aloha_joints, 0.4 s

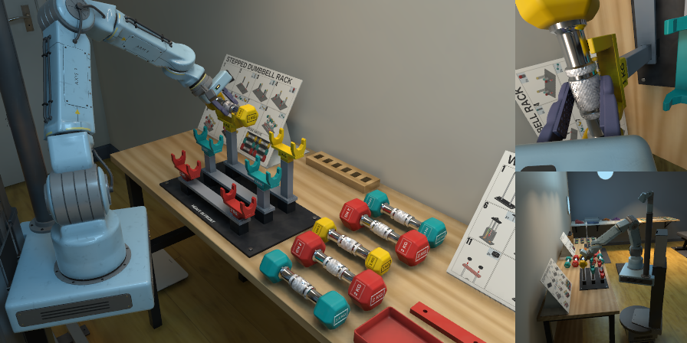R joints -95 36 -54 107 -20 33 -54, 440 382 227, 63 -9 -77, -75 -33 -57, 30. Torso joints 511. Base. Camera 234 -951 745, 19 86 -47, 97 -23 -2
[-1.652, 0.636, -0.937, 1.869, -0.342, 0.575, -0.950, 0.42, 0.511, 0.000, 0.000, 0.000]

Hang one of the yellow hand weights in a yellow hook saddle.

[-1.651, 0.663, -0.933, 1.888, -0.330, 0.531, -0.915, 0.01, 0.511, 0.000, 0.000, 0.000]
